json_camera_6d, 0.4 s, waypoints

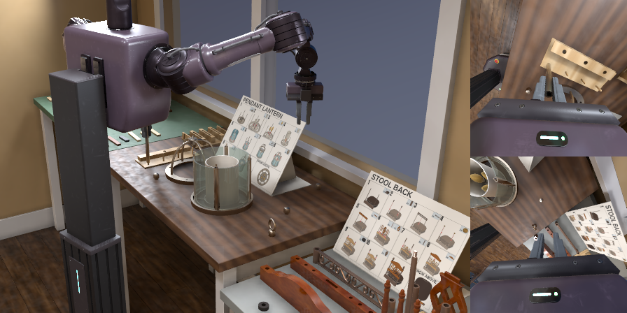R 218 -116 1915, 0 92 38, 100 0 1, 18. L -361 -92 2442, -1 92 38, 61 -30 74, 13. Base. Camera 990, 0 -92 -38
{"right": {"position": [0.218, -0.116, 1.915], "rotation": [-0.007, -0.380, 0.925, 1.000, -0.004, 0.005], "gripper": 0.018}, "left": {"position": [-0.361, -0.092, 2.442], "rotation": [-0.795, -0.236, 0.559, 0.607, -0.299, 0.736], "gripper": 0.013}, "base": [0.000, 0.000, 0.000]}

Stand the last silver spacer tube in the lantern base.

{"right": {"position": [0.217, -0.116, 1.914], "rotation": [-0.016, -0.387, 0.922, 1.000, -0.011, 0.013], "gripper": 0.018}, "left": {"position": [-0.340, -0.140, 2.389], "rotation": [-0.796, -0.226, 0.562, 0.605, -0.304, 0.736], "gripper": 0.000}, "base": [0.000, 0.000, 0.001]}
